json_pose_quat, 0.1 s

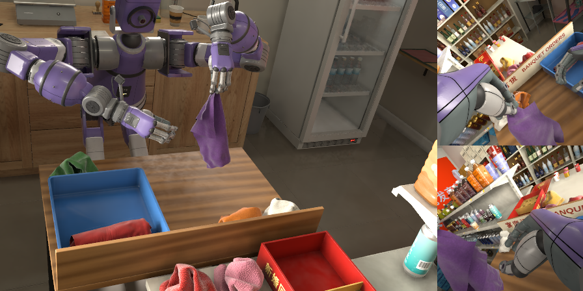R 531 20 251, -15 91 -38, 99 16 1, 27, tips 15 26 124, 21 68 125, 4 68 125, -13 68 121. L 512 155 363, 0 0 -100, -98 18 0, 0, tips 15 -45 125, 22 -53 126, 3 -50 127, -13 -47 122. Base. Camera 1634 -404 927, -75 41 -52, 39 91 16
{"right": {"position": [0.531, 0.020, 0.251], "rotation": [0.423, -0.536, -0.634, -0.363], "gripper": 0.027, "thumb": [0.015, 0.026, 0.124], "index": [0.021, 0.068, 0.125], "middle": [0.004, 0.068, 0.125], "ring": [-0.013, 0.068, 0.121]}, "left": {"position": [0.512, 0.155, 0.363], "rotation": [0.002, -0.640, 0.768, -0.001], "gripper": 0.000, "thumb": [0.015, -0.045, 0.125], "index": [0.022, -0.053, 0.126], "middle": [0.003, -0.050, 0.127], "ring": [-0.013, -0.047, 0.122]}, "base": [0.000, 0.000, 0.000]}

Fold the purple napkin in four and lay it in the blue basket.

{"right": {"position": [0.531, 0.021, 0.252], "rotation": [0.425, -0.534, -0.636, -0.361], "index": [0.021, 0.068, 0.126]}, "left": {"rotation": [0.002, -0.637, 0.771, -0.001], "thumb": [0.015, -0.055, 0.121], "index": [0.021, -0.047, 0.123], "middle": [0.004, -0.044, 0.123]}}
